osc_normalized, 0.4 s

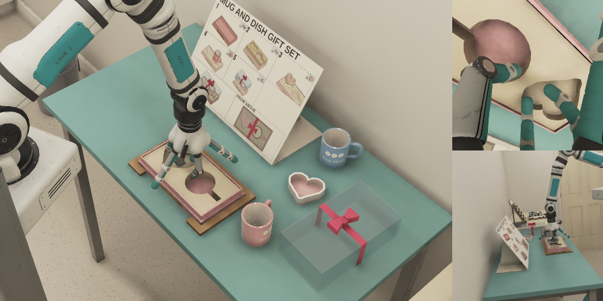R 472 -188 46, -3 1 -100, 63 78 -1, 43, tips 0 -26 147, 111 -36 131, 19 24 147, -19 25 148, -111 -36 131. Base. Camera -552 -773 1402, 61 29 -74, 44 -90 1

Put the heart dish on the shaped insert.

[0.044, -0.139, 0.273, -0.002, -0.002, 0.007, 0.26, 0.000, -0.077, 0.000, -0.001, -0.003, -0.007, 0.029, 0.041, -0.001, -0.025, 0.041, -0.006, 0.001, -0.003, -0.007, 0.000, 0.000, 0.000]
